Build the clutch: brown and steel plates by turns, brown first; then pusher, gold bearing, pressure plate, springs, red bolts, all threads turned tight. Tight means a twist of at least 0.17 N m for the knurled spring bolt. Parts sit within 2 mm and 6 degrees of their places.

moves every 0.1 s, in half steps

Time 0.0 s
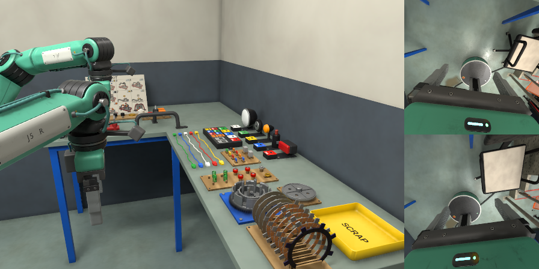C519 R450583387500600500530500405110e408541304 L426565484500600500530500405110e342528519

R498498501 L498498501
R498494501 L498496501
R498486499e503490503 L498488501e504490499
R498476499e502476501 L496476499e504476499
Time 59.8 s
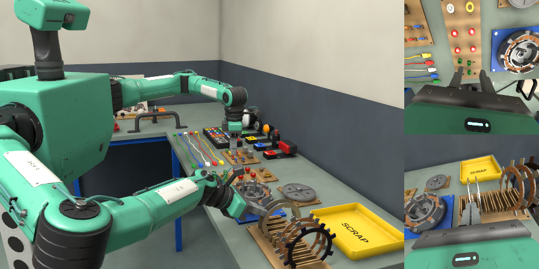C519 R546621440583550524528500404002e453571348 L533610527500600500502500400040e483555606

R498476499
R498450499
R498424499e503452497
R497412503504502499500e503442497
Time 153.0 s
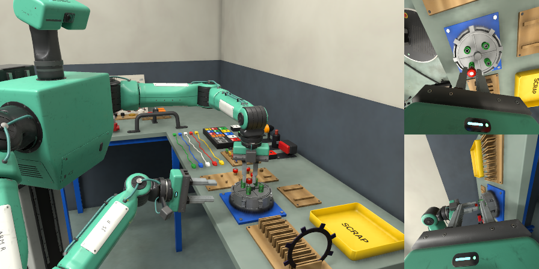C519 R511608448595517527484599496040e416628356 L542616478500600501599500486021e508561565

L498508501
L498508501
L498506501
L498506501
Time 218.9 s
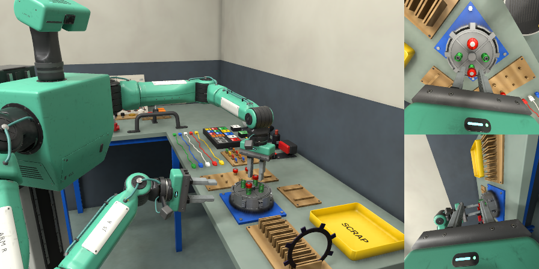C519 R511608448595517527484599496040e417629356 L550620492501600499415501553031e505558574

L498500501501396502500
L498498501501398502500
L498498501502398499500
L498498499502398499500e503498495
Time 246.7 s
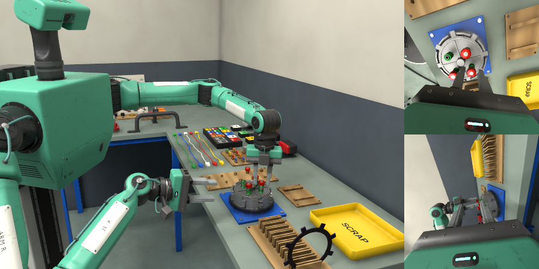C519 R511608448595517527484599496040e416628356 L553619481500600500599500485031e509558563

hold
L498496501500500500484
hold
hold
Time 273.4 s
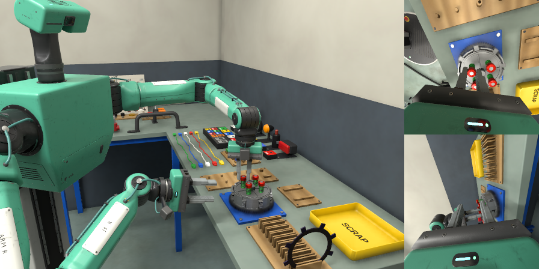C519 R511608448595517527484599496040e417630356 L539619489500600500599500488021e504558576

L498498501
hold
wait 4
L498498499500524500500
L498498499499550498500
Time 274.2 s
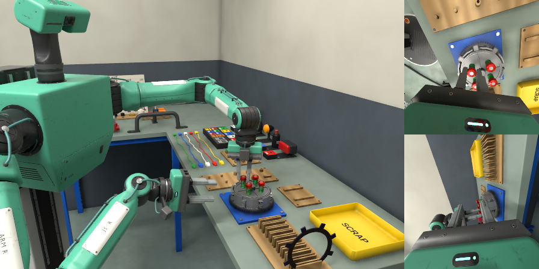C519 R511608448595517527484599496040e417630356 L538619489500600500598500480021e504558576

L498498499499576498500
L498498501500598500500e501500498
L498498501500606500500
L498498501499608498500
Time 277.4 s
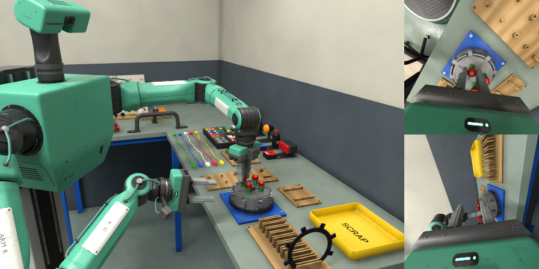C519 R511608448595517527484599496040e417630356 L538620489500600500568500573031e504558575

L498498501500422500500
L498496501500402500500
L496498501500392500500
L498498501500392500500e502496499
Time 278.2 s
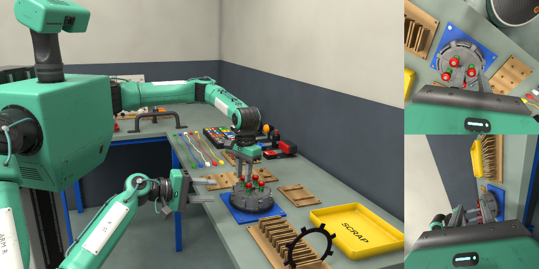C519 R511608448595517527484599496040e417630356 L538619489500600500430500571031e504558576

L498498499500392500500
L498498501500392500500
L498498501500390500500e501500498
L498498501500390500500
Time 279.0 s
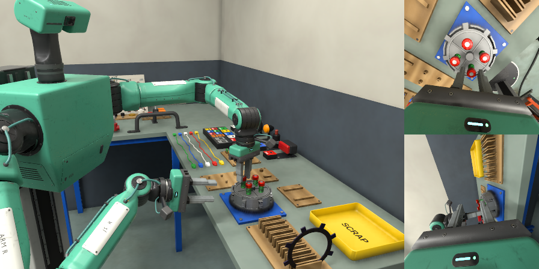C519 R511608448595517527484599496040e417630356 L539620489500600500436500424031e504558576

L498498501500390500500e501500498
L498498501500392500500
L498498499500392500500
L498498501501392502500e503500495
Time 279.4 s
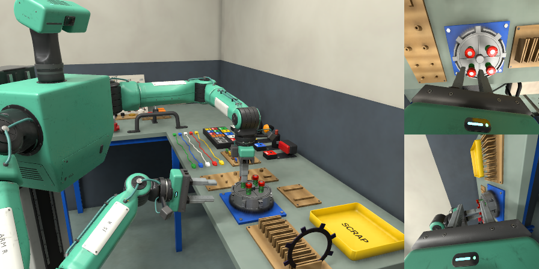C519 R511608448595517527484599496040e417630356 L538620489500600500514500401031e504559576

L498498501501392502500
L498498499502390499500
L498498499502390499500e501500498
L498498501500394500500
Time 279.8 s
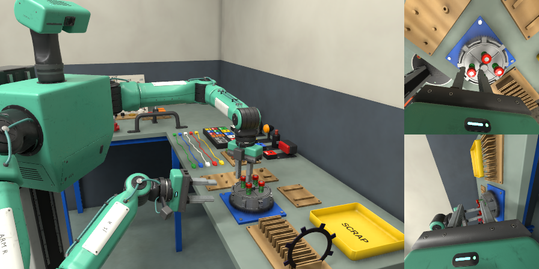C519 R511608448595517527484599496040e417630356 L538620489500600500583500444031e504558575

L498498501500414500500
L498498501500438500500
L498498499499468498500
hold
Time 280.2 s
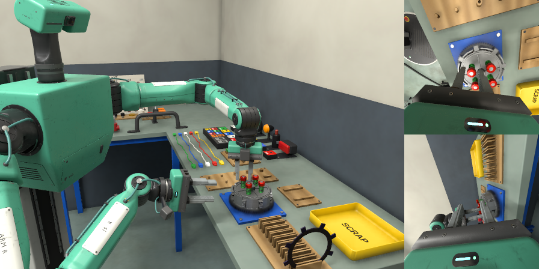C519 R511608448595517527484599496040e417630356 L539620489500600500599500489031e504559576

L498498501500500500500
hold
L498498499500500500484
hold
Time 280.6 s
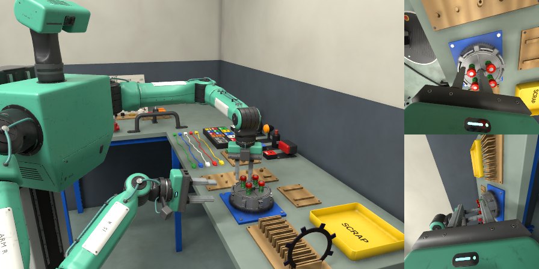C519 R511608448595517527484599496040e417630356 L539620489500600500599500489028e504559576

hold
hold
L498498501500512500500e501496498
L498498501500534500493
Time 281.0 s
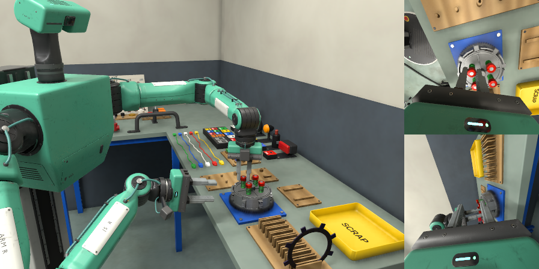C519 R511608448595517527484599496040e417630356 L538620489500600500599500485021e504559576

L498498501500562500504
L498498501500588500500e501498498
L498498501500604500500
L498498501499608498500
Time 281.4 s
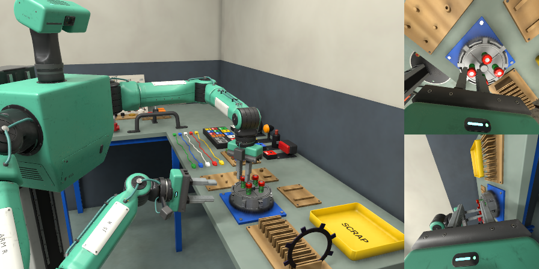C519 R511608448595517527484599496040e417630356 L538620489500600500572500430021e504558576

L498498501499608498500e501498498
L498498501500610500500
L498498499500610500500
L498498499500610500500e501500498
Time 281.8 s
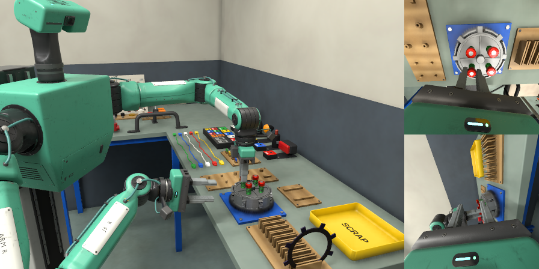C519 R511608448595517527484599496040e417630356 L538620489500600500507500400021e504559576

L498498499498608501500
L498498499498608501500
L498498499500610500500e503498495
L498498499500608500500
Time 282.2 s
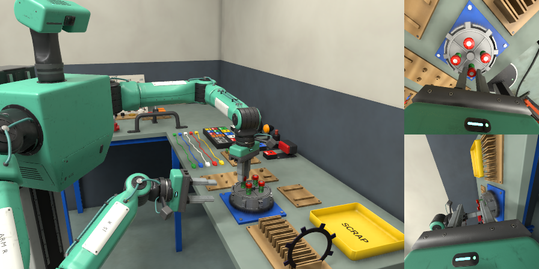C519 R511608448595517527484599496040e417630356 L538620489500600500424500435021e504558575

L498498499498608501500
L498498499498610501500e501500498
L498498499498610501500
L498498499500610500500
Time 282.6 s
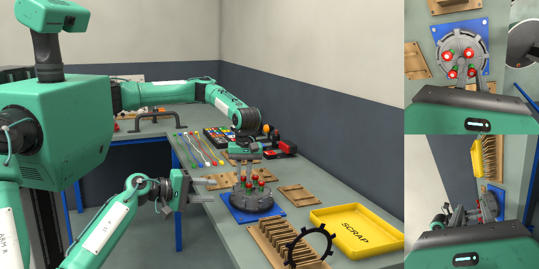C519 R511608448595517527484599496040e417630356 L539620489500600500401500513021e504558575

L498498499499608498500e501500498
L498498499498608499500
L498498499498608501500
L498498499500610500500e502496499
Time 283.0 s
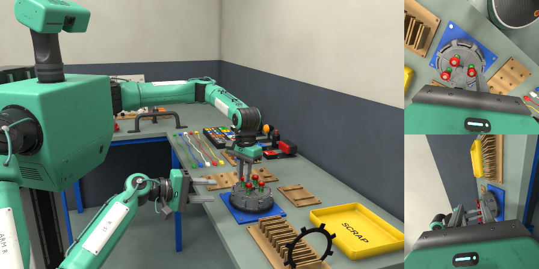C519 R511608448595517527484599496040e417630356 L539620489500600500442500582021e504559576

L498498499500610500500
L498498499500610500500
L498498499498608499500
L498498499498608501500e501500498
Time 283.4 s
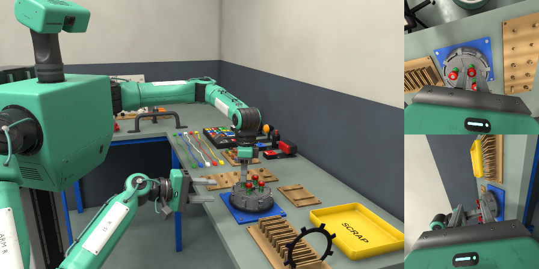C519 R511608448595517527484599496040e417630356 L539620489500600500522500597021e504559576

L498498499500596500500
L498498499500576500500
L498498499500548500500
hold
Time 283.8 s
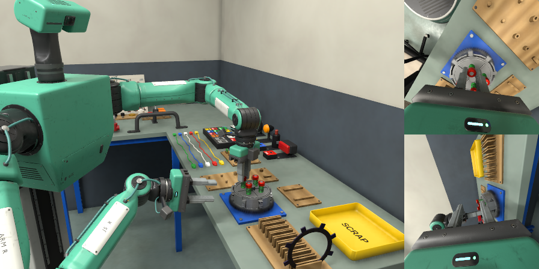C519 R511608448595517527484599496040e417630356 L539620489500600500570500572021e504558575

L498498499498504501500
hold
hold
L498498501500476500510
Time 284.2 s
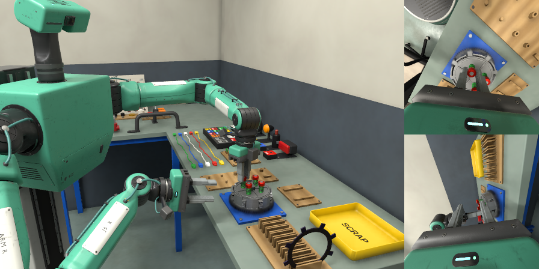C519 R511608448595517527484599496040e417630356 L539620489500600500573500568021e504558575

L498498501500450500500e503496495
L498498499500422500500
L498496499500402500500
L496498501500392500500e501500498
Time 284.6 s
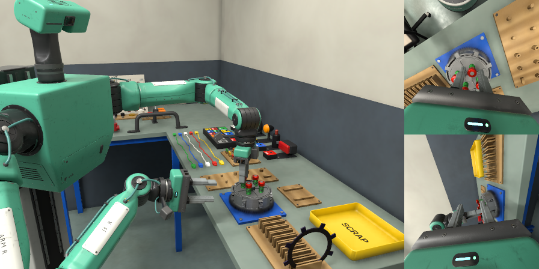C519 R511608448595517527484599496040e417630356 L539620489500600500527500596031e504558575

L498498501500390500500
L498498501502390499500
L498500501502392499500e503500495
L498498499500392500500
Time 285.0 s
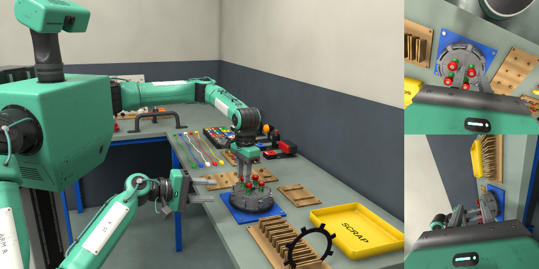C519 R511608448595517527484599496040e417630356 L539620489500600500446500584031e504558575

L498496499500392500500
L496498501500390500500e501500498
L498498501500390500500
L498498501501392502500
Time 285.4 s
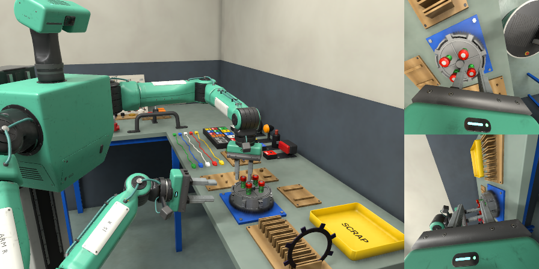C519 R511608448595517527484599496040e417630356 L538620489500600500401500516031e504558576

L498500501501392502500e503500495
L498498499500392500500
L498496499502392499500
L498498501502390499500e501500498
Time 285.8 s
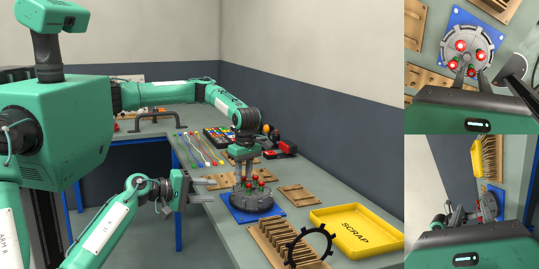C519 R511608448595517527484599496040e417630356 L538620489500600500421500438031e504559575

L498498501500392500500
L498498501500392500500
L498498501500392500500e501500498
L498498499500392500500
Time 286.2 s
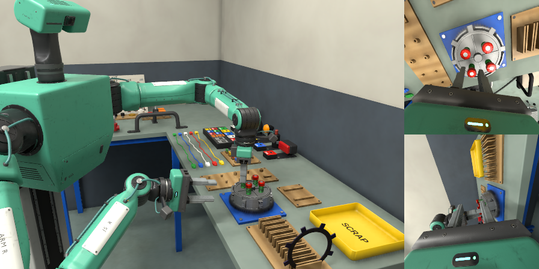C519 R511608448595517527484599496040e417630356 L539620489500600500492500400031e504558576

L498498499500390500500
L498498499500390500500e501500498
L498498501500392500500
L498498501500392500500
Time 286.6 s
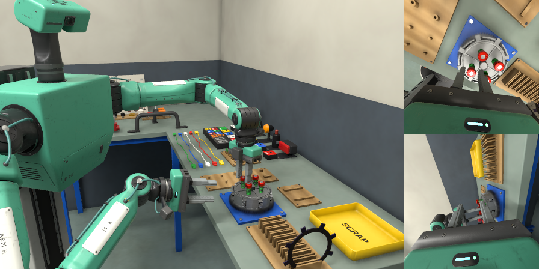C519 R511608448595517527484599496040e417630356 L539620489500600500561500421031e504558576

L498498501500394500500e501500498
L498498499500414500500
L498498499500440500500
L498498501500468500500
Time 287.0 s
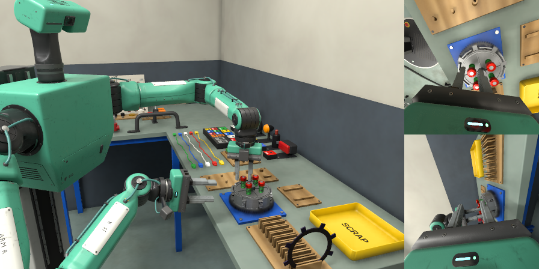C519 R511608448595517527484599496040e417630356 L538620489500600499598500480031e504559576

hold
hold
L498498499500500500484
hold
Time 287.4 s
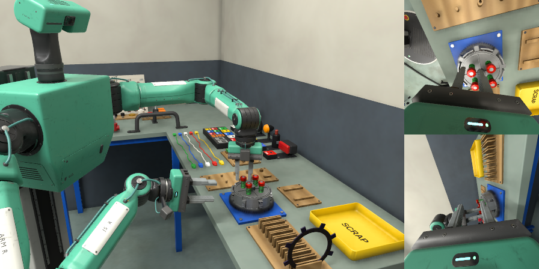C519 R511608448595517527484599496040e417630356 L539620489500600499599500489023e504559576

hold
hold
L498498501500504500500
L498498501500524500493
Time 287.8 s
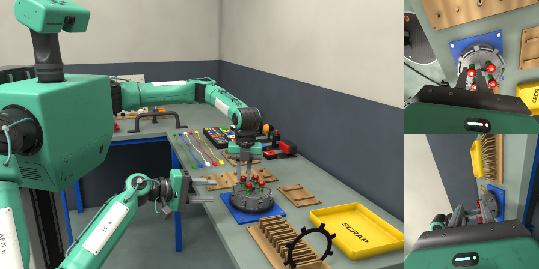C519 R511608448595517527484599496040e417630356 L539620489500600499599500485021e504559576

L498498501500548500504
L498498501500576500500e503494495
L498498499499598498500
L498498499499606498500
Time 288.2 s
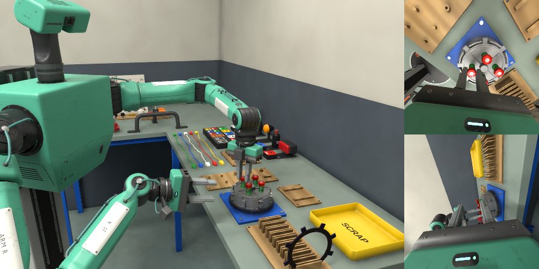C519 R511608448595517527484599496040e417630356 L538620489500600500572500430021e504558576

L498498501500608500500e501500498
L498498501500608500500
L498498499500608500500
L498498499498610501500e501500498
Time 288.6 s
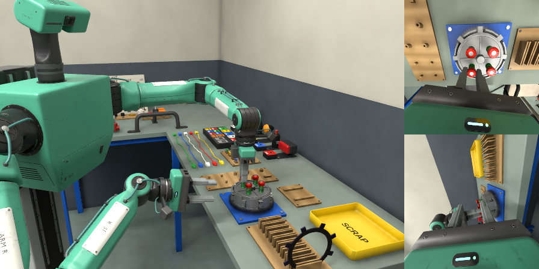C519 R511608448595517527484599496040e417630356 L538620489500600500497500400021e504559575

L498498499498610501500
L498498499499608498500
L498498499499610498500e501500498
L498498499498610501500
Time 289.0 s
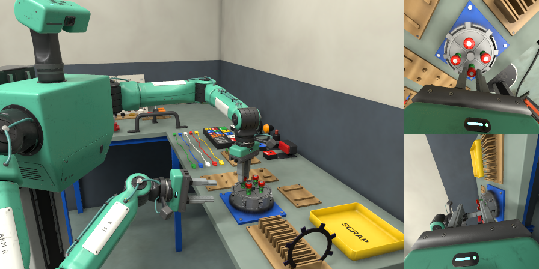C519 R511608448595517527484599496040e417630356 L538620489500600500424500435021e504558575

L498498499498610501500
L498498499498608501500e501498498
L498498499500610500500
L498498499500608500500
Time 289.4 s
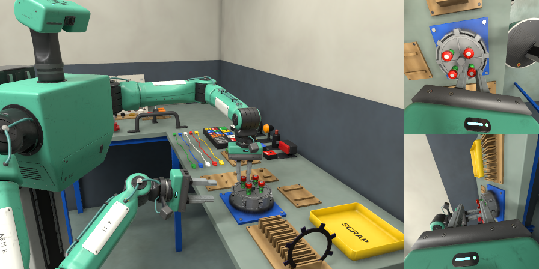C519 R511608448595517527484599496040e417630356 L539620489500600501401500513021e504558575

L498498499498608501500e501500498
L498498499498610501500
L498498499499608498500
L498498499499608498500e501500498
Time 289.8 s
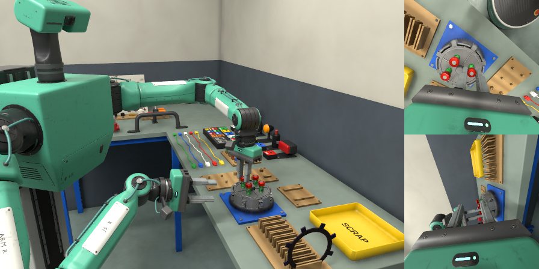C519 R511608448595517527484599496040e417630356 L539620489500600501443500582021e504558575

L498498499498608501500
L498498499498610501500
L498498499498610501500e501500498
L498498499498608499500
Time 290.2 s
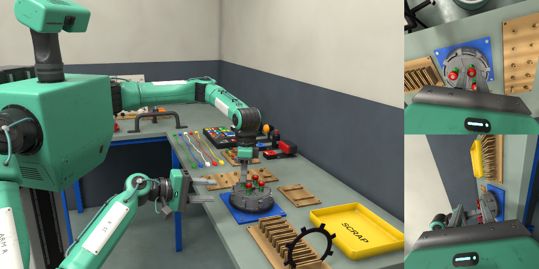C519 R511608448595517527484599496040e417630356 L539620489500600500512500599021e504558575

L498498499498604499500
L498498499500586500500e503500495
L498498499500562500500
L498498499500534500500
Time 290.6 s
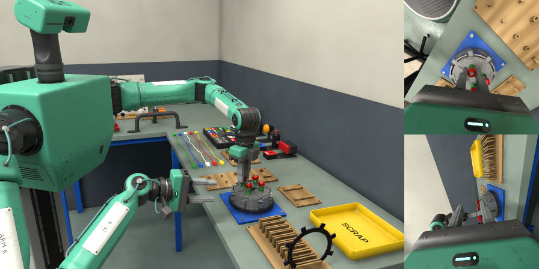C519 R511608448595517527484599496040e417630356 L539620489500600500572500570021e504558575

hold
hold
L498498499500476500510
L498498499500450500500
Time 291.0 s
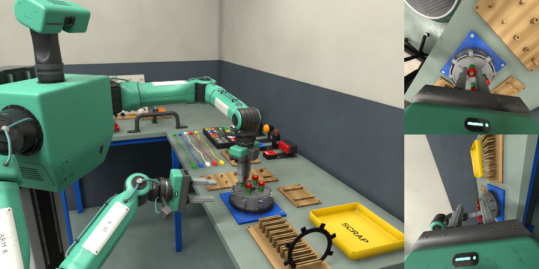C519 R511608448595517527484599496040e417630356 L539620489500600500564500577031e504558575

L498498501500422500500e501498498
L498498501500402500500
L498498501500394500500
L496500501500392500500e501502498
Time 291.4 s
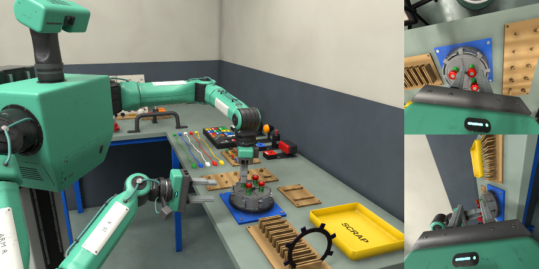C519 R511608448595517527484599496040e417630356 L539620489500600500496500600031e504559576

L498498501502390499500
L498496501502390499500
L498498499500392500500e503498495
L498498499500390500500
